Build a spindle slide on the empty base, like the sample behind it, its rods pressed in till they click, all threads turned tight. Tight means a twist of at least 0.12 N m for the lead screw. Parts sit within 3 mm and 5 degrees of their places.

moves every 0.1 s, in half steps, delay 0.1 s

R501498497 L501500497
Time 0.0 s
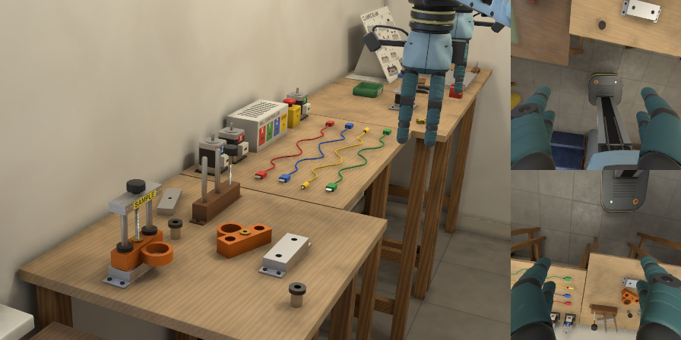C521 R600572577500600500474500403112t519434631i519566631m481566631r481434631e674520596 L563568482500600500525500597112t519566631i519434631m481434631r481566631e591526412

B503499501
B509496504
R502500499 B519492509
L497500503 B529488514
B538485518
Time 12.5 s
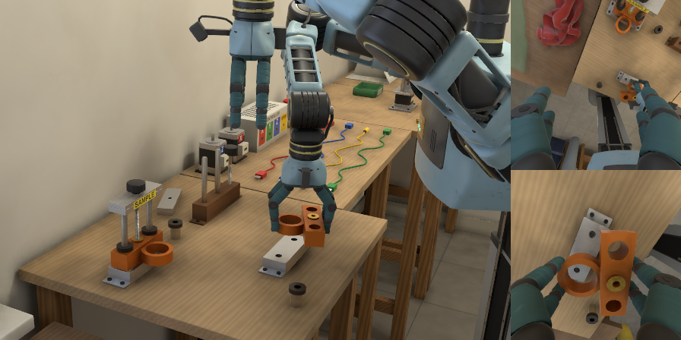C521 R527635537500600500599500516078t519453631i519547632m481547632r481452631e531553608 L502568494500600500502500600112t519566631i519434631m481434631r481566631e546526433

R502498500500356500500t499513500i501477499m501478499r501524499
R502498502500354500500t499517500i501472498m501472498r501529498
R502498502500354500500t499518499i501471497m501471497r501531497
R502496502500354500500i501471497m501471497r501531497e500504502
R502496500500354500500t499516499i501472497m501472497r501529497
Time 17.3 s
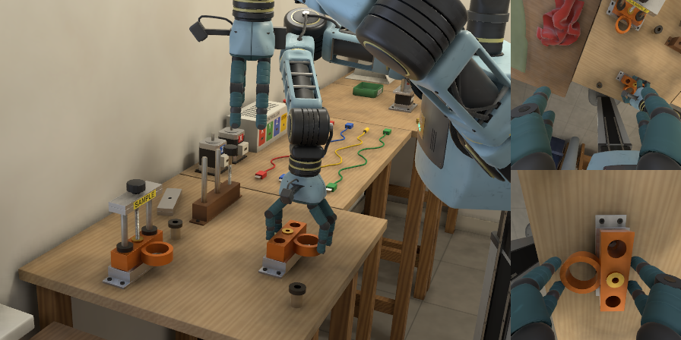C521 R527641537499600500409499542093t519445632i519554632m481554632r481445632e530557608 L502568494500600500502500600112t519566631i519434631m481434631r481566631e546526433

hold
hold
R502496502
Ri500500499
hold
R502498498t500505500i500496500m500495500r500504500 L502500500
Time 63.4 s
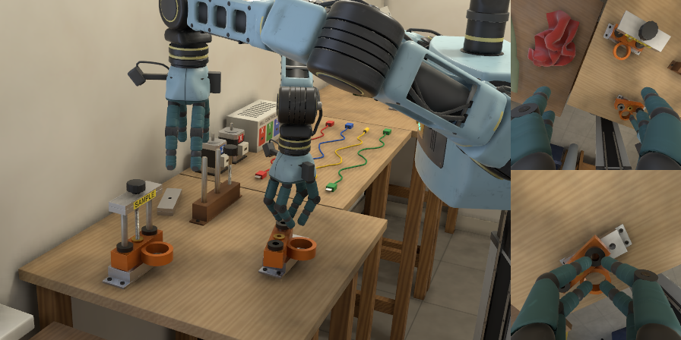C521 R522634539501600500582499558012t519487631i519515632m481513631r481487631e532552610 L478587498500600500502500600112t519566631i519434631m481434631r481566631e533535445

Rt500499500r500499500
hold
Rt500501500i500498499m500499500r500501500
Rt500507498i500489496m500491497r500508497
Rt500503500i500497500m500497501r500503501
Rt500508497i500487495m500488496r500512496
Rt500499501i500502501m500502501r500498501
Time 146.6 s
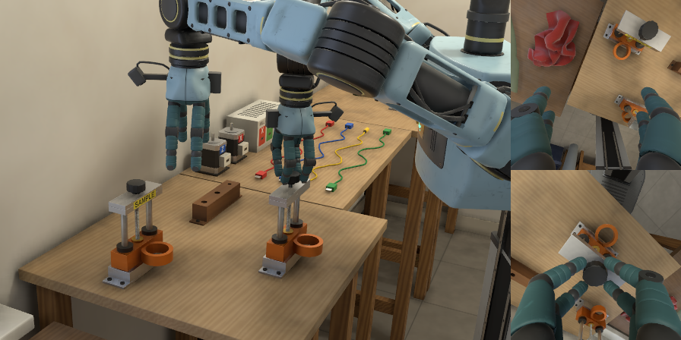C521 R522611539500600500543500410026t519478630i519520631m481521631r481479631e541530609 L478587498500600500502500600112t519566631i519434631m481434631r481566631e533535445

R504500502500356500500
R504500500500354500500e487530513
R502498500500352500500
R502498500500352500500
R502500500500354500500
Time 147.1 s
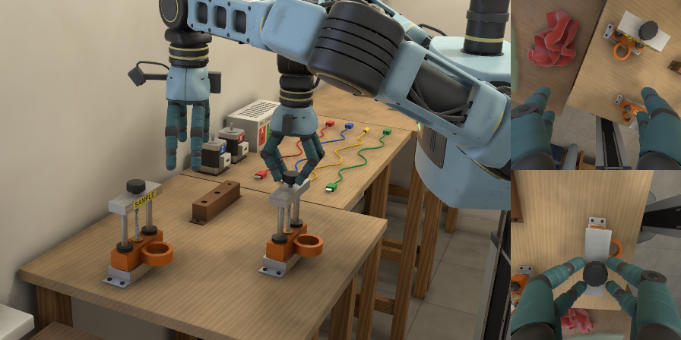C521 R522611540501600500599499486027t519478630i519521631m481521631r481479631e538537611 L478587498500600500502500600112t519566631i519434631m481434631r481566631e533535445

R502500500500354500500e491526509
R502500500498354500500
R502500500498354500500
R504498500498354500500
R504500500500354502500e492522505
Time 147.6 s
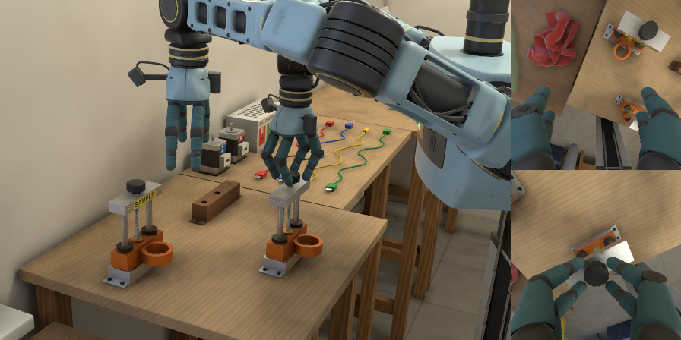C521 R522611539501600500566500575027t519478630i519521631m481521631r481479631e537542613 L478587498500600500502500600112t519566631i519434631m481434631r481566631e533536445

R502500500500354502500
R502500500500354502500
R502498500500352500500
R502498502500352500500e496518506
R502498502500354500500
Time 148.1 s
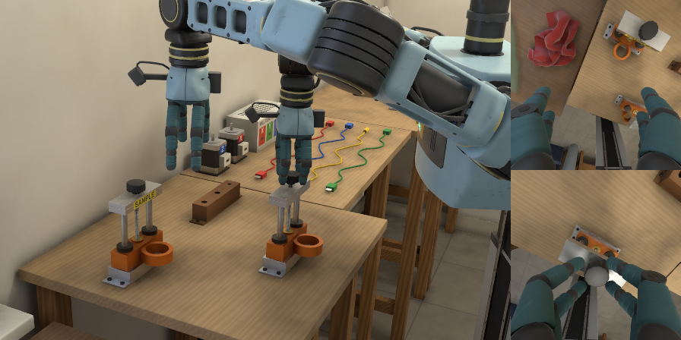C521 R522611539500600500472500596027t519478630i519521631m481521631r481479631e535546614 L478587498500600500502500600112t519566631i519434631m481434631r481566631e533535445

R502500502500354500500
R502500500500354500500
R502500500500354500500e496516502
R502500500500354500500
R502498500500354500500
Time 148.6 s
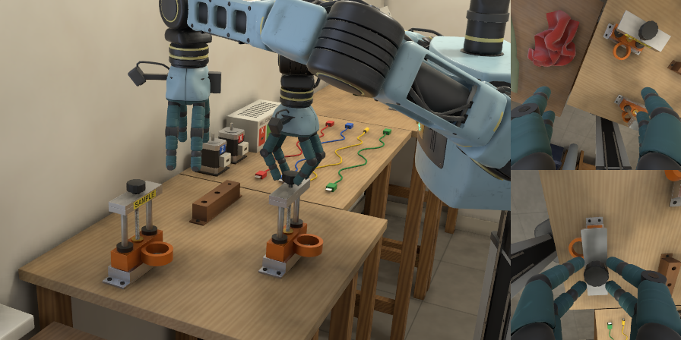C521 R522611540500600500404500528027t519478630i519521631m481521631r481479631e535550615 L478587498500600500502500600112t519566631i519434631m481434631r481566631e533535445

R502498500500352500500
R502500500500352500500
R502500500500354500500e496516500
R502500500500362500500
R502498500500398500500
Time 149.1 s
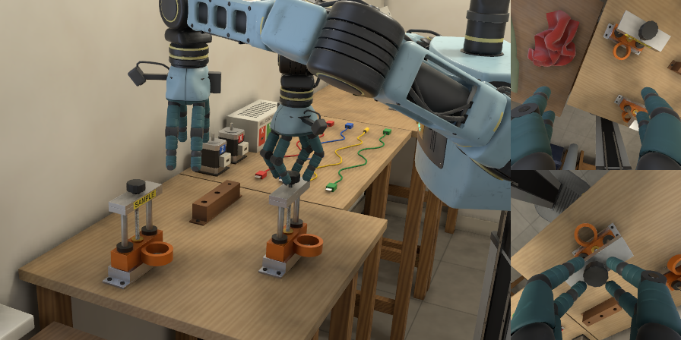C521 R522611540500600500424500434027t519478630i519521631m481521631r481479631e534553615 L478587498500600500502500600112t519566631i519434631m481434631r481566631e533535445

R502500500500440500500
R502500500
hold
hold
hold
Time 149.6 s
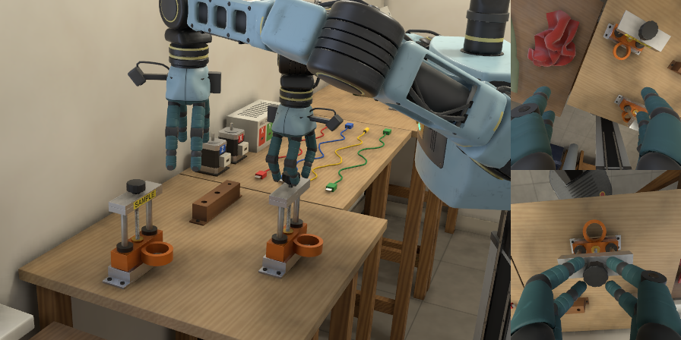C521 R522611540500600500452500412027t519478630i519521631m481521631r481479631e534554615 L478587498500600500502500600112t519566631i519434631m481434631r481566631e533535445

Rt500510500i500490500m500490500r500510500
Rt500501500i500497499m500496499r500503499
Rt500505499i500492498m500491498r500509498
Rt500504500i500496500m500496500r500504500
Rt500503501i500498501m500497501r500503501
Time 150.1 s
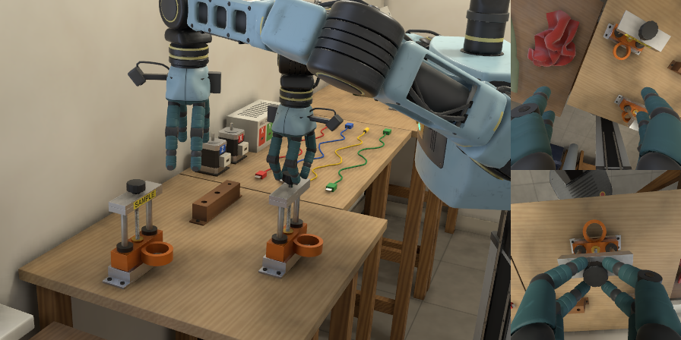C521 R522611540500600500452500412014t519484630i519514630m481514630r481486630e534554615 L478587498500600500502500600112t519566631i519434631m481434631r481566631e533535445

Rt500503501i500503501m500503501r500497501
Rt500500499i500499500m500498499r500502499
Rt500503498i500493497m500492497r500508497
Rt500504498i500491497m500489496r500510496
Rm500491496r500508497
R504498500500524500500t500505498m500492497r500508497
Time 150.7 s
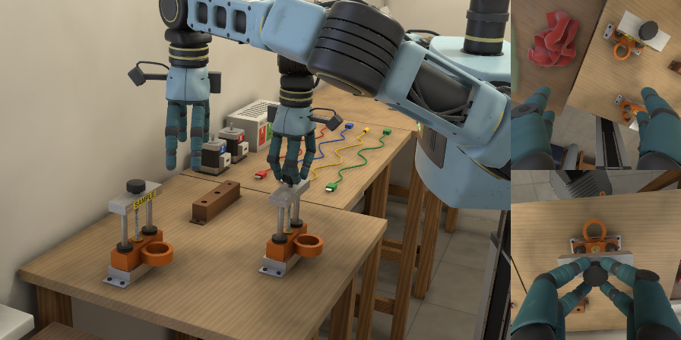C521 R522612540500600500452500412011t519486630i519513630m481511630r481488630e534554615 L478587498500600500502500600112t519566631i519434631m481434631r481566631e533535445

R504498500500564500500i500493498
R504498500500604500500e502488500
R504498502500628500500t499504499
R504500502500636500500t499505499i500492497m500492497r500509497
R504500502500640500500e504484500
